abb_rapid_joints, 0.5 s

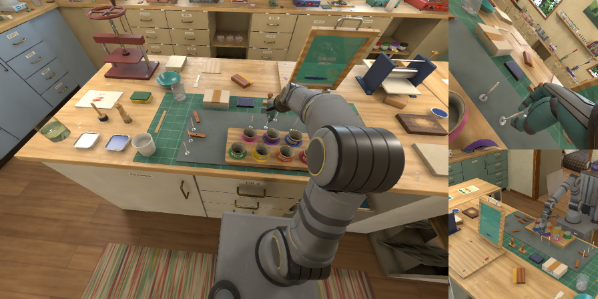R joints -7 13 -8 104 14 27 -18, 548 29 78, 0 0 -100, 99 13 0, 8, tips 13 25 104, 13 53 105, 5 37 62. Torso joints 470. Base. Head 6 54. Camera 12 166 572, 58 6 -81, 10 -99 0
MoveAbsJ [-7.2,13.4,-7.6,103.9,13.7,26.7,-17.6], vmax, fine, tool0;
g_MoveTo 7.6;
Set_thumb [13.2,24.7,104.3];
Set_index [13.1,53.4,105.2];
Set_middle [5.1,36.6,62.4];
Set_torso [469.8];
Set_base [0.0,0.0,0.0];
Set_head [5.8,54.5];

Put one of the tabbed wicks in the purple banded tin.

MoveAbsJ [-7.2,13.3,-7.6,103.9,13.6,26.7,-17.5], vmax, fine, tool0;
g_MoveTo 0.6;
Set_thumb [12.2,28.9,104.3];
Set_index [13.1,48.0,105.2];
Set_middle [5.1,36.2,62.9];
Set_base [0.0,-0.1,0.0];
